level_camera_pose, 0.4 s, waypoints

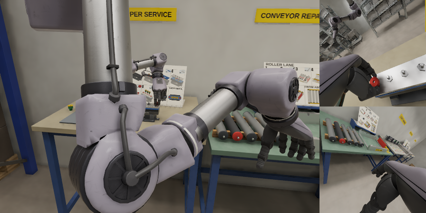R 300 278 418, 0 100 0, 87 0 50, 96, tips 15 -12 123, 26 105 124, 5 106 125, -16 106 122, -40 102 103. L -11 340 1032, 1 100 0, -15 0 99, 23, tips 15 -27 124, 22 -66 126, 5 -64 125, -12 -42 56, -28 -40 51. Base. Camera 444, 1 33 94, 100 -2 0
R575569355500600500587500550096t500500500i500500500m500500500r500500500l500500500 L497585508501600500485500599023t500500500i500500500m500500500r500500500l500500500 B500500500

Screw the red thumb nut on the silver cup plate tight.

L497585508500600500481500598037t500506500i501492499m500490500r500502505l500501504
